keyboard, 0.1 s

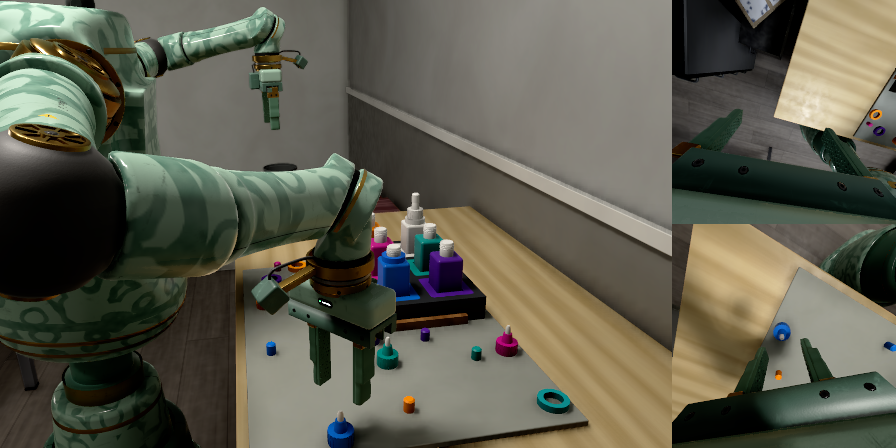R -1 363 516, -1 100 0, -77 -1 64, 46. L -159 195 1327, 1 100 0, 24 0 -97, 110. Base. Camera 449, -1 33 94, 100 2 0

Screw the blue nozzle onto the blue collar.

R> a1 f4 s1
